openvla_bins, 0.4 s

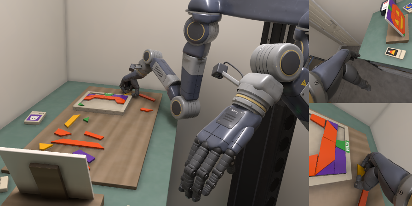R -121 -35 1518, -7 94 35, -79 -26 56, 18, tips 17 23 106, 17 68 108, 6 43 74, -10 40 66, -21 39 59. L 100 135 575, -7 93 35, 80 -16 58, 96, tips 15 12 123, 21 -106 124, 4 -106 125, -13 -107 122, -28 -104 102. Base. Camera 517, 7 -94 -35

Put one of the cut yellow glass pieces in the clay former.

128 125 127 128 128 128 6 129 132 127 128 125 127 128 128 125 128 128 126 128 128 126 128 128 128 128 128 128 255 128 128 128 128 128 128 128 128 128 128 128 128 128 128 128 128 128 128
